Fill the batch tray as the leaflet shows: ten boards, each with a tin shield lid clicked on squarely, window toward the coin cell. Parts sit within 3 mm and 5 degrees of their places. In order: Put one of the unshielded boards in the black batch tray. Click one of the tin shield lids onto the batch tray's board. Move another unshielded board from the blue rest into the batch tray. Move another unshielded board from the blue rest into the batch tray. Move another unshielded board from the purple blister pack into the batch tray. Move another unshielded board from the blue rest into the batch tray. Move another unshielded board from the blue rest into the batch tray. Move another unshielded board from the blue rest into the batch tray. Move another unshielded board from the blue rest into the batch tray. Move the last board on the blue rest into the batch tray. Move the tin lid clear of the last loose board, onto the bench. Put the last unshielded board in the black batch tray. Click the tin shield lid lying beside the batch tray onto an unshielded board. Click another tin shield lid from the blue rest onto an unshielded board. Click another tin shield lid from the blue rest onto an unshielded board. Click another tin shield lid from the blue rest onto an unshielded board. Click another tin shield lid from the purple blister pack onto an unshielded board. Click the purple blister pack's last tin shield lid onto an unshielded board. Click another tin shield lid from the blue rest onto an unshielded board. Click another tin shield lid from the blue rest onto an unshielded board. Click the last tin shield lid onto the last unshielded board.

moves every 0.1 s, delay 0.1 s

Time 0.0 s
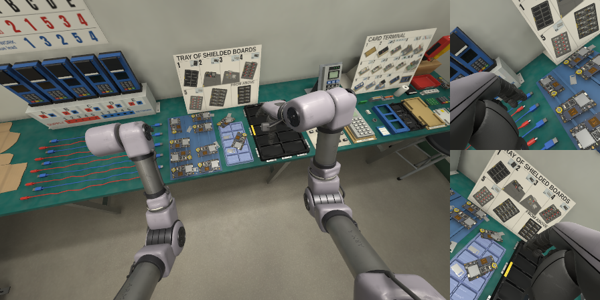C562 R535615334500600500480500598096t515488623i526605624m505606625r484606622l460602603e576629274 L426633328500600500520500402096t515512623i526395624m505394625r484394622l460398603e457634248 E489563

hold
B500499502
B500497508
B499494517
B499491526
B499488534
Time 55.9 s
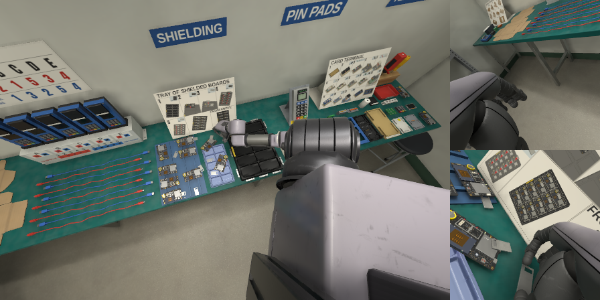C566 R497718373500600500425500567020t515522609i523570610m505545564r488542557l472539552e579633322 L443676156500600500597500475096t515512623i526395624m505394625r484394622l460398603e537618107 E424566

R514497508499483500500
R515498509499482500500
R516499509499482500500
R516499510500481500500
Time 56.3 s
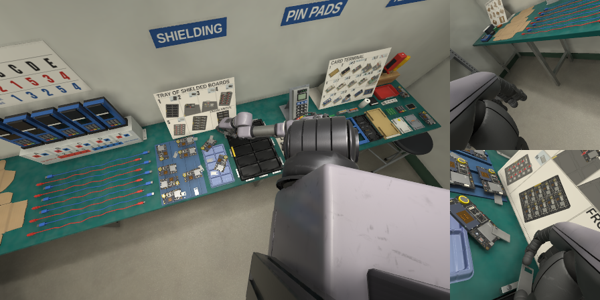C566 R503717376501600499411501545020t515522609i523570610m505545564r488542557l472539552e583625331 L444676156500600500597500475096t515512623i526395624m505394625r484394622l460398603e537618107 E424566

R516499510500482500500
R516500509499482500500
R515501508499482500500
R514502508499482500500
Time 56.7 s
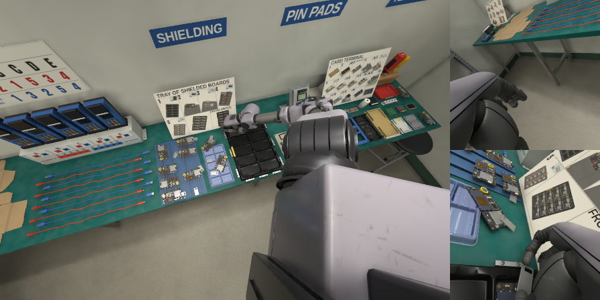C566 R510717380501600499402501519020t515522609i523570610m505545564r488542557l472539552e582615341 L444676156500600500597500475096t515512623i526395624m505394625r484394622l460398603e537618107 E424566

R514503508499483500500
R513503508499483500500
R511505506499486500500
R507506504499490500500
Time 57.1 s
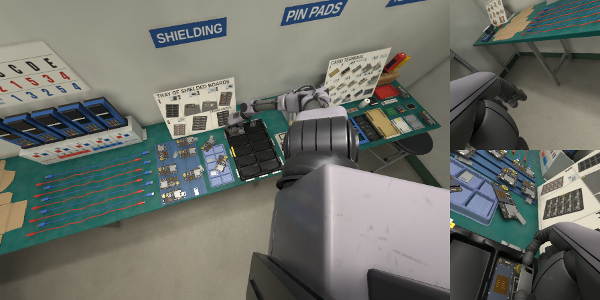C566 R515719384500600499400500496020t515522609i523570610m505545564r488542557l472539552e577612346 L444676156500600500597500475096t515512623i526395624m505394625r484394622l460398603e537618107 E424566

R504505501499494500500
hold
hold
hold
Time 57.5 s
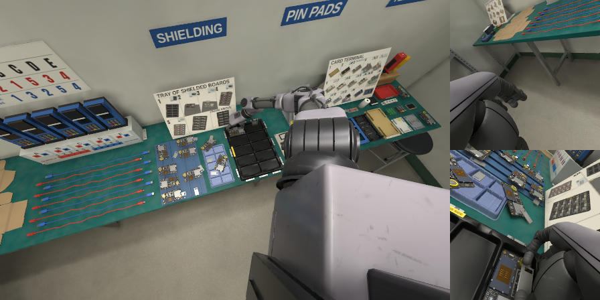C566 R517720384500600498400500491020t515522609i523570610m505545564r488542557l472539552e575614345 L444676156500600500597500475096t515512623i526395624m505394625r484394622l460398603e537618107 E424566

R500503500499501499500
R501507500
R500508499
R500506499t501503499i500496498
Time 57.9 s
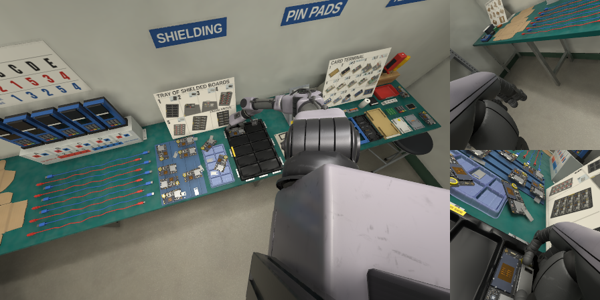C566 R517722384501600497400501492020t515522609i523570610m505545564r488542557l472539552e574616344 L443676156500600500597500475096t515512623i526395624m505394625r484394622l460398603e537618107 E424566

R500503500t500501500i500499500
Rt500499500i500501500
hold
Rt500499500i500502500
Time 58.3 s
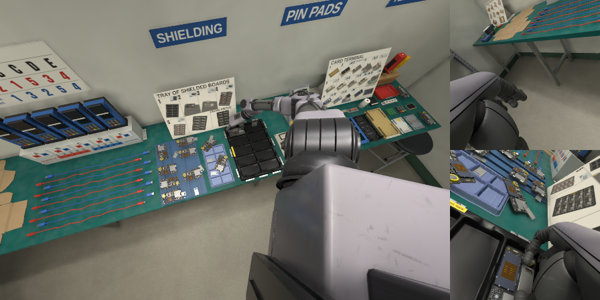C566 R517723384501600497400501492021t515521609i523570610m505545564r488542557l472539552e573617344 L444676156500600500597500475096t515512623i526395624m505394625r484394622l460398603e537618107 E424566

Rt500498500i500503500m500499504r500499503l500499503
Rm500499507r500499505l500499505
Rm500499507r500499505
Rm500500505r500499505l500499504
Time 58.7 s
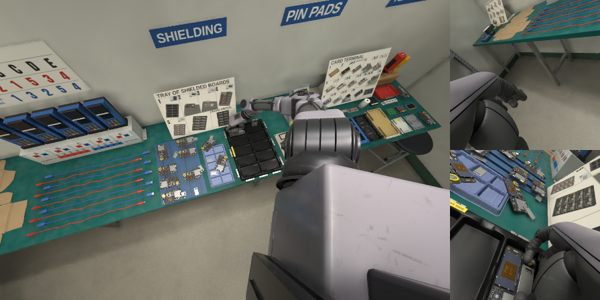C566 R517723384501600497400501492024t515519609i523573610m505543571r488541562l473538556e573617344 L444676156500600500597500475096t515512623i526395624m505394625r484394622l460398603e537618107 E424566

Rr500499503
R500499500
R500498500501500501500
R500497500502500501500t500503500i500498500m500500501r500500501l500500501
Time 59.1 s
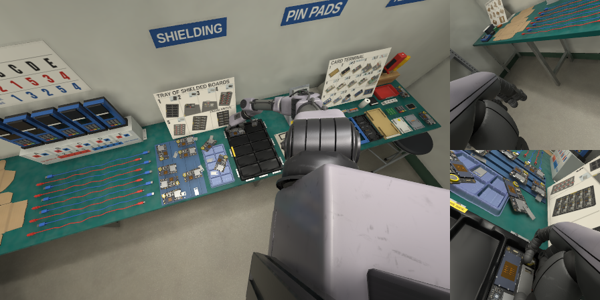C566 R517723384501600498400501492024t515519609i523573610m505544573r489540565l473537558e574617344 L443676156500600500597500475096t515512623i526395624m505394625r484394622l460398603e537618107 E424566

R500498502t500506500i499494500
R499499504t500509500i499491500m500500501
Rt500510500i499490500
Ri499490500
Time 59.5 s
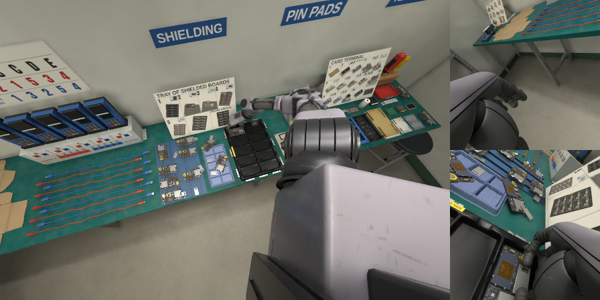C566 R517722385500600499400500492011t515528609i522564610m505544574r489540566l473537559e574616344 L443676156500600500597500475096t515512623i526395624m505394625r484394622l460398603e537618107 E424566

Rt500505500i499495500
Rt500497499i499494499
Rt500499500i499494500
Rt500501500
